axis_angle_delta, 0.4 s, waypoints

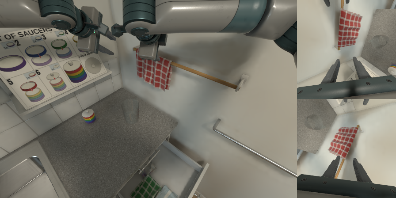R 655 68 1458, 78 -8 -62, 61 -7 79, 51. L 676 273 1459, 79 -8 -61, -61 6 -79, 51. Base. Head 10 42. Camera 137 17 1672, 73 13 -67, 17 -99 0

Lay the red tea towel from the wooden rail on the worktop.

right position: 7.1 -2.3 -3.9; rotation: 0.21 0.63 -0.75 25.2
left position: 13.4 -4.7 -4.0; rotation: 0.21 0.62 -0.75 25.5
base: 0.0 0.0 0.0
head: -0.1 0.0
